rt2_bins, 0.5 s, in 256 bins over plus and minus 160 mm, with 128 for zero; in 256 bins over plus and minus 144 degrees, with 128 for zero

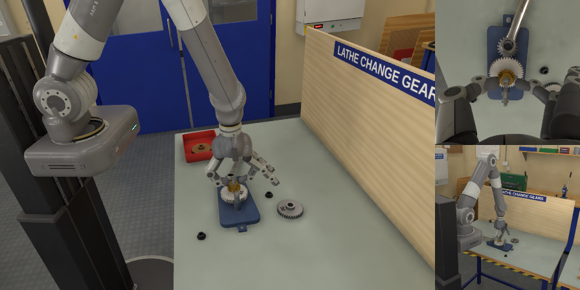R 461 48 69, 0 0 -100, 97 24 0, 28, tips 0 -27 158, 30 121 161, 0 24 160, -30 117 163. Base. Camera 544 -642 619, -15 85 -51, 99 12 -9

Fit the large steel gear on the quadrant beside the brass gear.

0 128 128 142 128 128 128 209 128 128 128 128 129 127 128 129 128 128 130 126 128 128 128
